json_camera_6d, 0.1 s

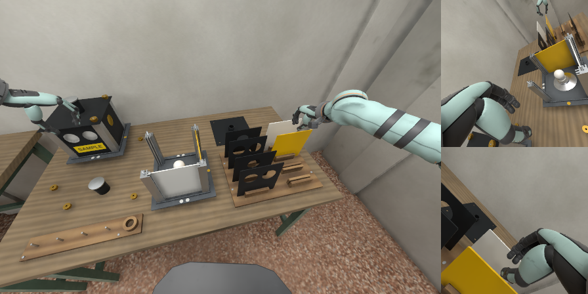R 298 -86 613, -4 54 84, -22 -83 52, 16, tips 13 25 104, 18 53 105, 4 54 105. L -411 -56 420, 0 68 74, -60 59 -54, 34, tips 13 -16 104, 18 -63 106, 3 -62 105. Base. Head 2 42. Camera 1394, 0 -67 -74
{"right": {"position": [0.298, -0.086, 0.613], "rotation": [-0.974, 0.165, -0.153, -0.221, -0.826, 0.518], "gripper": 0.016, "thumb": [0.013, 0.025, 0.104], "index": [0.018, 0.053, 0.105], "middle": [0.004, 0.054, 0.105]}, "left": {"position": [-0.411, -0.056, 0.420], "rotation": [0.802, 0.440, -0.403, -0.597, 0.592, -0.542], "gripper": 0.034, "thumb": [0.013, -0.016, 0.104], "index": [0.018, -0.063, 0.106], "middle": [0.003, -0.062, 0.105]}, "base": [0.000, 0.000, 0.000], "head": [0.033, 0.730]}

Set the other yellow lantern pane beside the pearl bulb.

{"right": {"position": [0.307, -0.074, 0.632], "rotation": [-0.975, 0.164, -0.148, -0.218, -0.827, 0.518], "gripper": 0.016, "thumb": [0.013, 0.025, 0.104], "index": [0.018, 0.052, 0.105], "middle": [0.004, 0.054, 0.105]}, "left": {"position": [-0.411, -0.056, 0.420], "rotation": [0.802, 0.440, -0.403, -0.597, 0.592, -0.542], "gripper": 0.034, "thumb": [0.013, -0.016, 0.104], "index": [0.018, -0.063, 0.106], "middle": [0.003, -0.062, 0.105]}, "base": [0.000, 0.000, 0.000], "head": [0.035, 0.729]}
